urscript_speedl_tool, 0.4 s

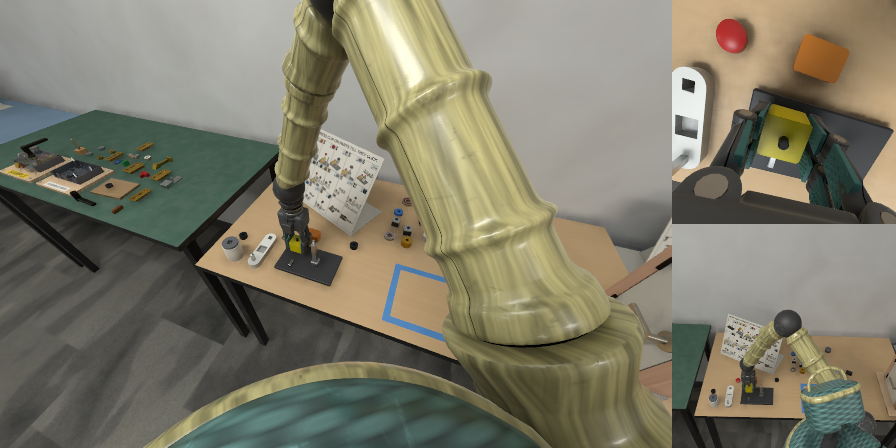R -128 643 553, 0 100 1, 94 1 -35, 43. Base. Head -16 45. Camera 699, 0 71 71, 100 0 0

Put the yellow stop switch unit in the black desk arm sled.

speedl(in_tool([-0.001, 0.002, 0.006, 0.00, 0.00, 0.00]), a=5)
rq_move(178)
set_base([0.000, 0.000, 0.000])
set_head([0.00, 0.00])
